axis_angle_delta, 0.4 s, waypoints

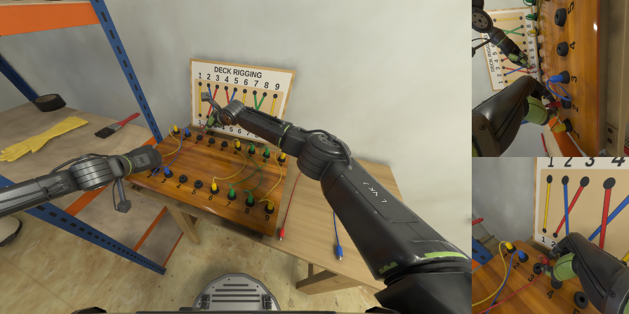R 682 134 113, 5 63 -78, 100 -7 1, 4, tips 19 33 124, 16 60 125, 7 45 63, -10 43 56, -22 41 51. L 489 309 94, 60 41 -69, -53 84 3, 2, tips 17 -35 123, 18 -59 125, 7 -45 63, -10 -43 56, -22 -42 50. Base. Head 0 46. Camera 104 2 525, 69 0 -72, 0 -100 0

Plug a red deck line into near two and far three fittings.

right position: 0.2 2.6 -1.0; rotation: -0.64 -0.77 0.02 2.2; gripper: 0.0; thumb: -0.1 1.0 -0.3; index: 0.2 -1.0 -0.3; middle: 0.0 0.0 0.1; ring: 0.0 -0.1 0.0; little: 0.1 -0.1 0.1
left position: 0.0 0.2 -0.2; rotation: -0.79 0.48 0.37 0.5; gripper: 0.0; thumb: 0.4 -2.0 -0.8; index: 0.1 2.1 -0.9; middle: 0.0 0.1 0.2; ring: 0.0 0.1 0.0; little: 0.1 0.1 0.1
base: 0.0 0.0 0.0
